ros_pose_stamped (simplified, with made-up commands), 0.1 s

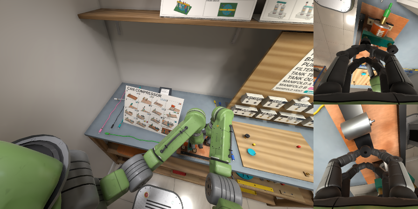R 490 -224 70, 0 0 -100, -95 33 0, 19, tips 16 -17 145, 18 18 145, -18 5 141, -18 -5 141. L 406 -141 142, 7 -25 -97, 97 23 1, 0, tips 18 4 145, 18 -5 146, -18 -5 146, -18 5 146. Base. Camera 107 18 754, 65 15 -74, 23 -97 0
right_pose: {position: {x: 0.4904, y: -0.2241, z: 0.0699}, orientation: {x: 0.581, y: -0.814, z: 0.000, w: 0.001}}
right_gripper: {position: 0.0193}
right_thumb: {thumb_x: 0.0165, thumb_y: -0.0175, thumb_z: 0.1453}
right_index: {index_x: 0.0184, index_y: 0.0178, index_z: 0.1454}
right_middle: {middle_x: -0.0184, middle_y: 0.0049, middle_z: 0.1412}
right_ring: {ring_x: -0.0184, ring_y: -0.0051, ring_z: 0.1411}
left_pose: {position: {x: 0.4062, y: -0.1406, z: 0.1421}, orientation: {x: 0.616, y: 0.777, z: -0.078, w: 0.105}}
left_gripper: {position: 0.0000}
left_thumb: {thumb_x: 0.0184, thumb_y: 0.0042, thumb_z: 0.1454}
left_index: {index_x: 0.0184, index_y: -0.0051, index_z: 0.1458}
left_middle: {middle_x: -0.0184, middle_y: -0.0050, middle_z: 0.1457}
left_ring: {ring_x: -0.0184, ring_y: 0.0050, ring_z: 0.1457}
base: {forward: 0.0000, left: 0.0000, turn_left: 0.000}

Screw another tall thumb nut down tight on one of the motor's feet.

right_pose: {position: {x: 0.4949, y: -0.2268, z: 0.0692}, orientation: {x: 0.480, y: -0.878, z: -0.001, w: 0.002}}
right_gripper: {position: 0.0043}
right_thumb: {thumb_x: 0.0182, thumb_y: 0.0076, thumb_z: 0.1329}
right_index: {index_x: 0.0184, index_y: -0.0175, index_z: 0.1265}
right_middle: {middle_x: -0.0184, middle_y: -0.0160, middle_z: 0.1292}
right_ring: {ring_x: -0.0184, ring_y: 0.0158, ring_z: 0.1289}
left_pose: {position: {x: 0.4054, y: -0.1394, z: 0.1303}, orientation: {x: 0.615, y: 0.778, z: -0.082, w: 0.102}}
left_thumb: {thumb_x: 0.0184, thumb_y: -0.0127, thumb_z: 0.1370}
left_index: {index_x: 0.0184, index_y: 0.0218, index_z: 0.1314}
left_middle: {middle_x: -0.0184, middle_y: 0.0187, middle_z: 0.1317}
left_ring: {ring_x: -0.0184, ring_y: -0.0187, ring_z: 0.1317}
